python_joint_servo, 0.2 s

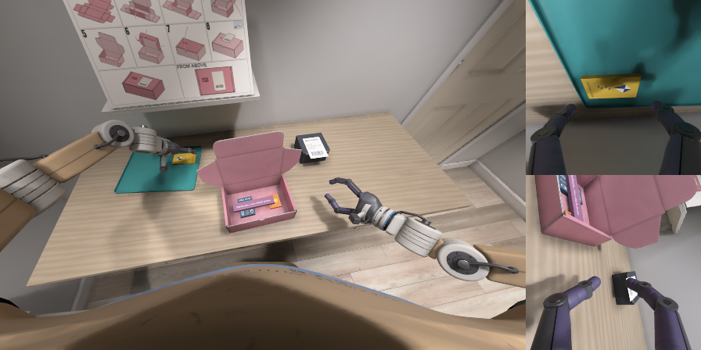R joints 27 68 -91 119 30 -8 70, 368 -225 964, 73 57 -38, 53 -12 84, 36, tips 0 -27 146, 0 26 146. L joints 55 37 -63 64 -44 -33 4, 579 359 901, 53 3 -85, -7 100 0, 111, tips 0 64 146, 0 -63 147. Torso joints 614. Base. Head 0 56. Camera 87 0 1471, 56 0 -83, 0 -100 0
right.servo_j([0.473, 1.190, -1.594, 2.069, 0.532, -0.142, 1.230])
right.gripper.move(0.036)
right.move_thumb(0.000, -0.027, 0.146)
right.move_index(0.000, 0.026, 0.146)
left.servo_j([0.961, 0.652, -1.106, 1.116, -0.767, -0.575, 0.063])
left.gripper.move(0.111)
left.move_thumb(0.000, 0.064, 0.146)
left.move_index(0.000, -0.063, 0.147)
torso.move(0.614)
base.move(0.000, 0.000, 0.000)
head.move(0.002, 0.978)

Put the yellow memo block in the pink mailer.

right.move_index(0.000, 0.026, 0.147)
left.servo_j([0.962, 0.643, -1.111, 1.093, -0.753, -0.566, 0.050])
left.gripper.move(0.112)
left.move_thumb(0.000, 0.065, 0.146)
left.move_index(0.000, -0.064, 0.147)
